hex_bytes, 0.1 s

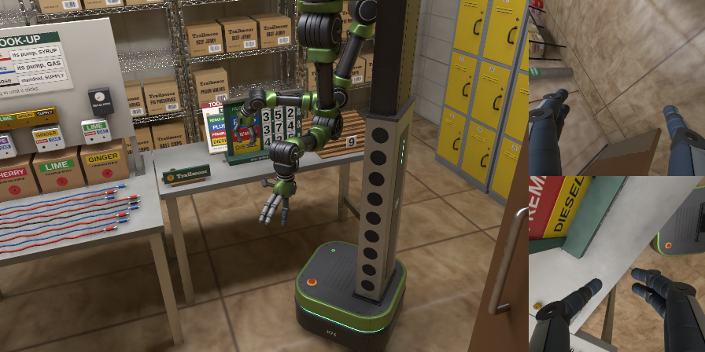R -137 856 1851, -5 100 0, 84 5 -54, 40, tips 0 -29 145, 12 28 146, -12 28 147. L -12 841 1176, -31 81 -50, 42 59 69, 126, tips 0 75 145, 12 -74 147, -12 -74 147. Base. Camera 1760, -3 49 87, 100 6 0

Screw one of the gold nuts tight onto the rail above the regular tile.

8008008007FB804800AF680080080080080080080080080080080080080080080000080080080080080080080080080093E8CC7FF
